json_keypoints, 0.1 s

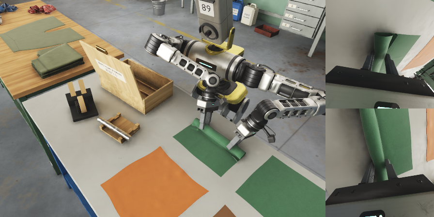R 323 159 23, 42 21 -88, 91 -10 40, 31. L 342 310 23, 37 -30 -88, 91 -11 41, 31. Base. Camera 1009 524 780, -56 -51 -66, -67 74 0
{"right": {"points": [273.5, 133.9, 129.2, 300.4, 161.8, 12.8, 346.5, 156.6, 33.3]}, "left": {"points": [298.1, 345.8, 129.0, 364.8, 307.3, 33.6, 319.0, 312.7, 12.8]}, "base": [0.0, 0.0, 0.000]}

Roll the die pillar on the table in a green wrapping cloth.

{"right": {"points": [274.5, 133.9, 126.9, 304.5, 161.0, 11.7, 346.0, 156.1, 30.4]}, "left": {"points": [300.3, 345.9, 128.0, 364.0, 308.0, 31.0, 322.5, 312.9, 12.6]}, "base": [0.1, -0.1, 0.000]}
